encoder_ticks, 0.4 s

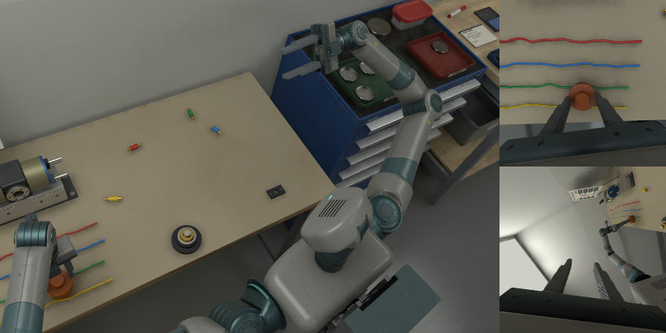R joints 99 69 -65 107 -7 52 -110, 482 -204 483, 1 100 7, -55 7 -83, 54. L joints 130 77 -125 113 -81 90 -149, 478 496 53, 0 0 -100, -4 -100 0, 60. Torso joints 579. Camera -69 527 1316, 35 -45 -82, -62 -77 15
3174,2837,1312,3265,1970,2637,799,54,3525,2927,622,3332,1124,3074,351,60,579

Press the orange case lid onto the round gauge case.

3174,2837,1312,3265,1970,2637,799,54,3518,2928,622,3329,1124,3069,348,25,578
